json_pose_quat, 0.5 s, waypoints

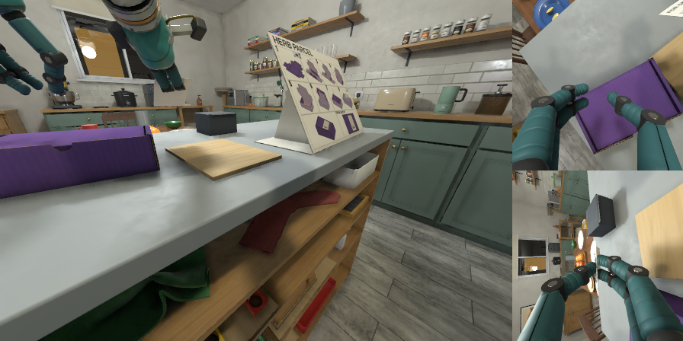R 631 88 290, 90 2 -44, -43 -22 -88, 0, tips 0 -9 145, 12 5 146, -12 4 146. L 563 279 275, 40 6 -92, -15 -98 -12, 26, tips 0 22 145, 12 -21 147, -12 -21 147. Base. Camera 194 -16 250, 91 -16 -38, -17 -98 0
{"right": {"position": [0.631, 0.088, 0.290], "rotation": [0.337, -0.664, 0.528, -0.409], "gripper": 0.000, "thumb": [0.000, -0.009, 0.145], "index": [0.012, 0.005, 0.146], "middle": [-0.012, 0.004, 0.146]}, "left": {"position": [0.563, 0.279, 0.275], "rotation": [0.046, -0.975, 0.085, -0.199], "gripper": 0.026, "thumb": [0.000, 0.022, 0.145], "index": [0.012, -0.021, 0.147], "middle": [-0.012, -0.021, 0.147]}, "base": [0.000, 0.000, 0.000]}

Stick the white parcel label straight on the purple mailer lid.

{"right": {"position": [0.504, 0.193, 0.275], "rotation": [0.334, -0.632, 0.552, -0.429], "thumb": [0.000, 0.000, 0.141], "index": [0.012, -0.003, 0.143], "middle": [-0.012, -0.002, 0.143]}, "left": {"position": [0.563, 0.279, 0.276]}}
